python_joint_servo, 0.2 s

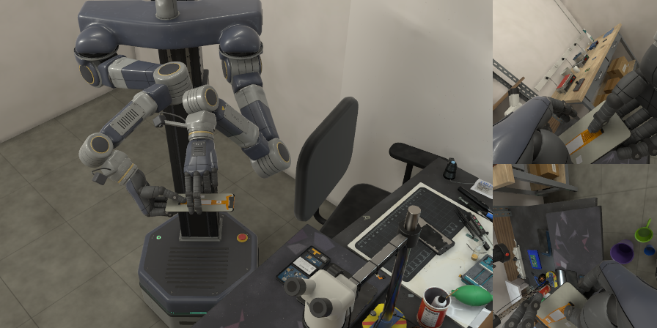R joints -52 99 94 80 -48 -95 56, 572 79 1130, 5 100 -6, 35 -7 -93, 0, tips 16 40 124, 21 52 126, 5 50 125, -12 47 122, -28 49 109. L joints 16 64 -39 105 15 -105 33, 565 118 1141, 31 5 -95, -95 0 -31, 88, tips 15 5 125, 24 -99 126, 6 -99 126, -10 -40 64, -22 -40 57. Torso joints 591. Camera 1492 278 2074, -75 -3 -66, -2 100 -2
right.servo_j([-0.903, 1.734, 1.649, 1.388, -0.834, -1.666, 0.974])
right.gripper.move(0.000)
right.move_thumb(0.016, 0.040, 0.124)
right.move_index(0.021, 0.052, 0.126)
right.move_middle(0.005, 0.050, 0.125)
right.move_ring(-0.012, 0.047, 0.122)
right.move_little(-0.028, 0.049, 0.109)
left.servo_j([0.276, 1.113, -0.689, 1.828, 0.257, -1.824, 0.578])
left.gripper.move(0.088)
left.move_thumb(0.015, 0.005, 0.125)
left.move_index(0.024, -0.099, 0.126)
left.move_middle(0.006, -0.099, 0.126)
left.move_ring(-0.010, -0.040, 0.064)
left.move_little(-0.022, -0.040, 0.057)
torso.move(0.591)

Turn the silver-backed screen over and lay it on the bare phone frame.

right.move_thumb(0.018, 0.058, 0.116)
right.move_index(0.020, 0.040, 0.121)
right.move_middle(0.004, 0.046, 0.122)
right.move_ring(-0.012, 0.044, 0.120)
right.move_little(-0.027, 0.049, 0.109)
left.servo_j([0.273, 1.121, -0.684, 1.831, 0.261, -1.834, 0.578])
left.move_index(0.023, -0.098, 0.126)
left.move_ring(-0.010, -0.040, 0.065)
left.move_little(-0.022, -0.040, 0.058)
